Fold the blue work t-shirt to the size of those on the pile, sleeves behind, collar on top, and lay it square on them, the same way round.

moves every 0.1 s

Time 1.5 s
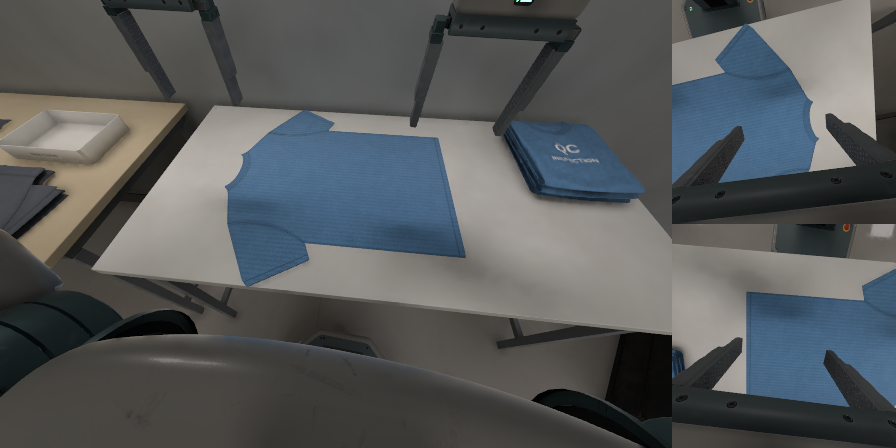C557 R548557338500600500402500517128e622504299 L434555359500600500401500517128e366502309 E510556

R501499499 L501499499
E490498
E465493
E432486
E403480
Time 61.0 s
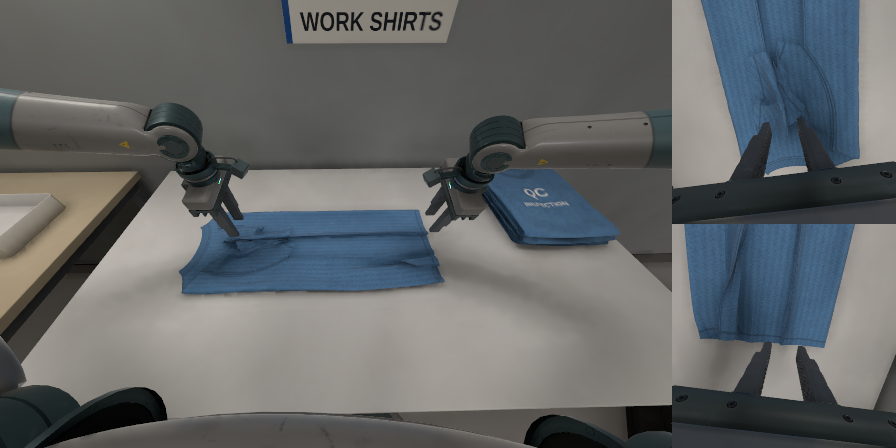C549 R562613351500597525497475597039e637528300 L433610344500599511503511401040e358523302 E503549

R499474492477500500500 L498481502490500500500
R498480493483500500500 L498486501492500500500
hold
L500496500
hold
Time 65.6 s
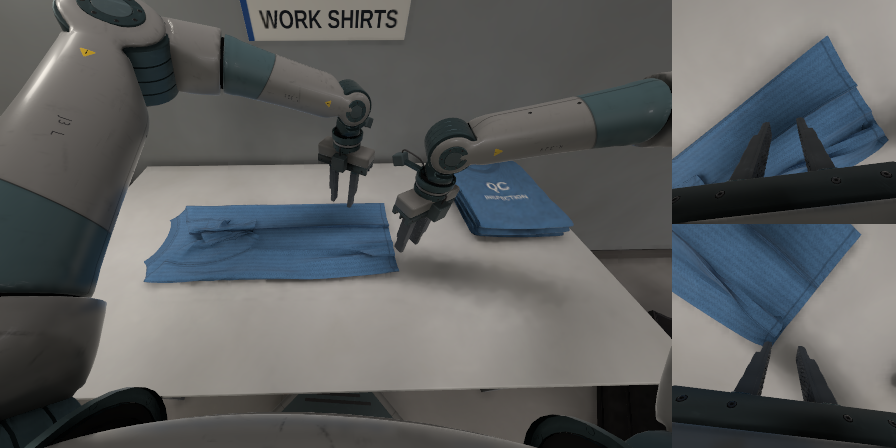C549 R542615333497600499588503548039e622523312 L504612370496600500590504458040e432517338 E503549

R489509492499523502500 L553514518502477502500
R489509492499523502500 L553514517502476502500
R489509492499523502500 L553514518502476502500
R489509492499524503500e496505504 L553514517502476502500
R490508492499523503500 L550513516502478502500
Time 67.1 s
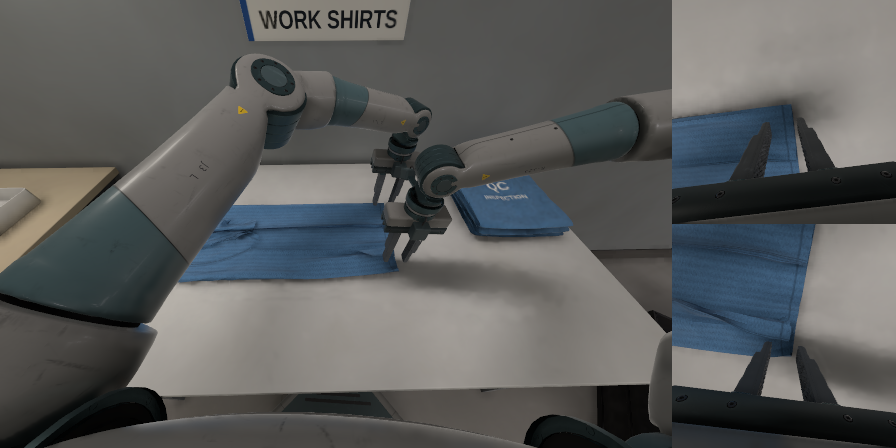C549 R535625329491600499600509503039e619528316 L534625381491600499600509503040e471534337 E503549

R499521499 L499520499
R499515499 L499514499
R499510499 L499509499
R499507499 L499507499
R499507499 L499507499
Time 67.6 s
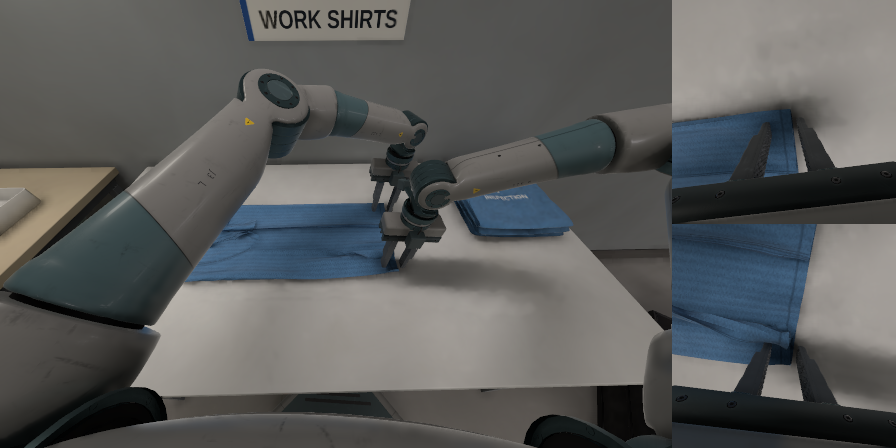C549 R535632329491600499600509503039e619533317 L534631381491600499600509503040e471537338 E503549

R499506499e498503502 L499507499
hold
R499502499
hold
hold
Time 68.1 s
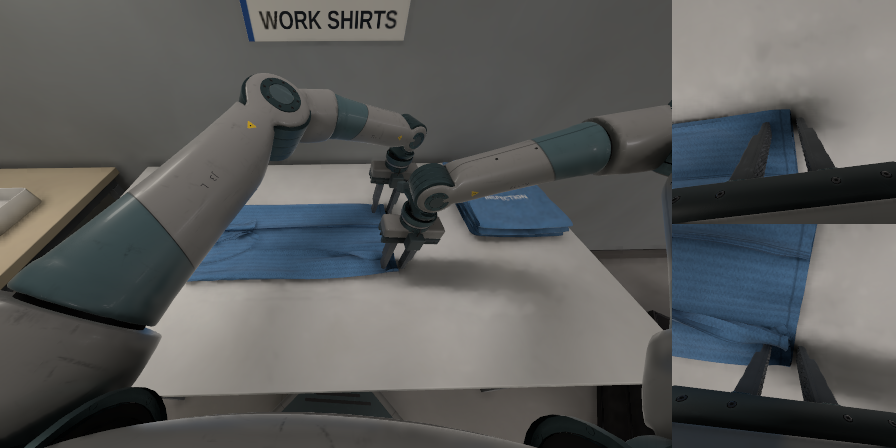C549 R535633330491600500600509503039e618533318 L534633381491600500600509503040e472539338 E503549

R498502499500500500497 L498502499500500500496
R497502499500500501500 L497502499500500501492
R496502499500500501495 L496502499
R496502499500500501491 L495501499500500501496
R496502499499500501500 L494502499500500501500
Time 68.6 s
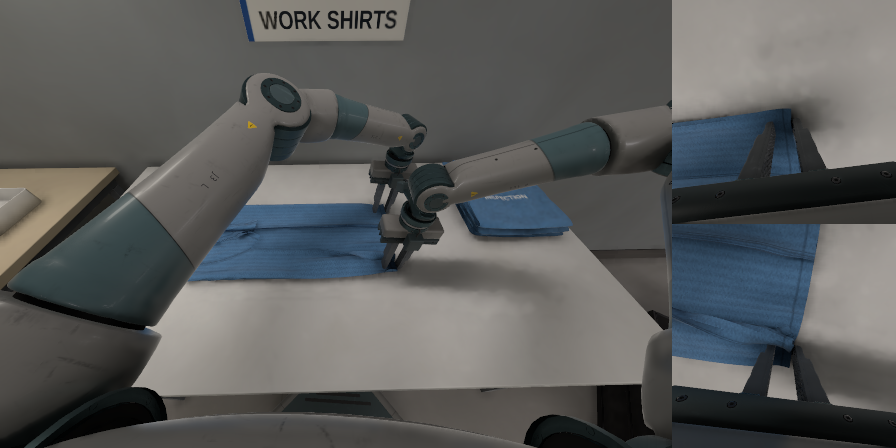C549 R534633330491600500600509503028e618533318 L533633381490600500599510503028e472539338 E503549

R496502499499500501496 L495502499500500501496
R495502499500500502500 L495501499
R495502499500500502496 L495502498500500501495
R495502499 L495502498
R495502499500500501496 L495502499500500501496
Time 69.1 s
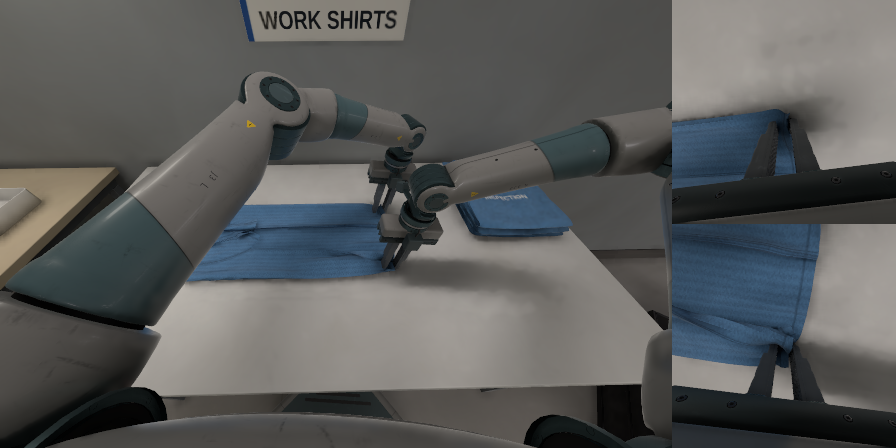C549 R533633330489599500599511503017e618534318 L532633381488599500599512504016e471538338 E503549

R495502499 L495502499
R495501499499500501495 L495502499500500501496
R495501499 L495502499
R496501499499500502497 L495502499500500501497
R496502499 L495502499500500502500
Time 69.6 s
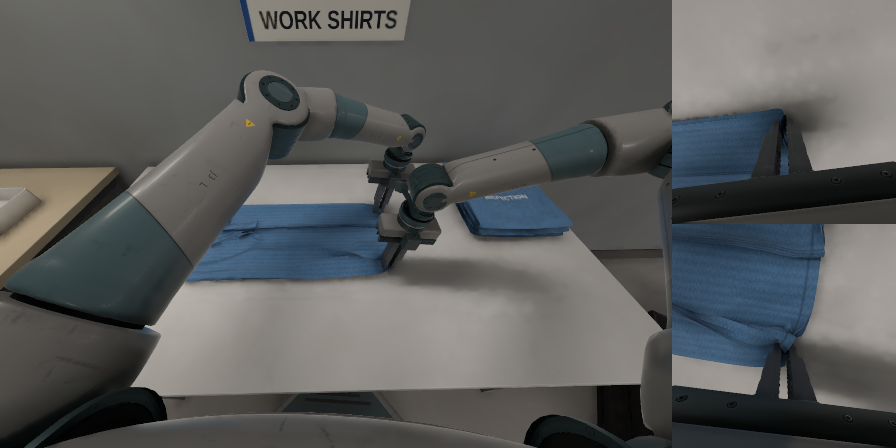C549 R532633330487599499599513503010e618534318 L531633381487599500599513504009e471538338 E503549

R496502499 L495502499500500501497
hold
L496502499500500500504
hold
R498501498500500500495 L498502499500500501495
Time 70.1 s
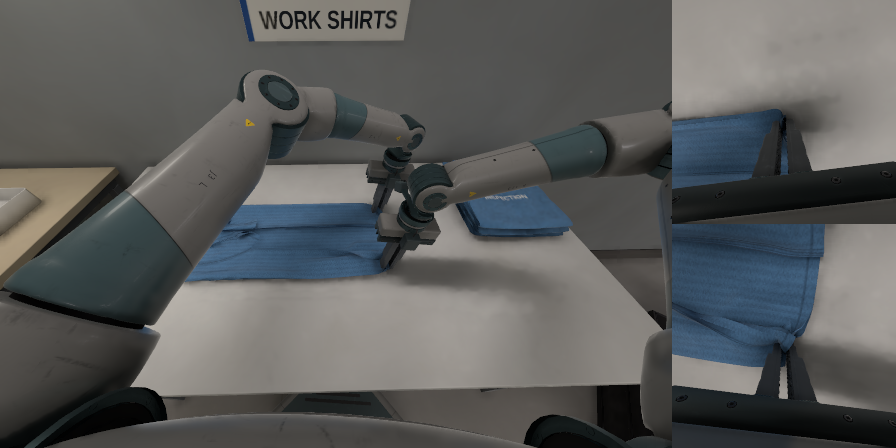C549 R531633330486599499599514503010e618535318 L530633381486599500599514504009e471538338 E503549

R499501498500500500495
R499501498500500500495
hold
hold
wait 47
R499496499 L498497499
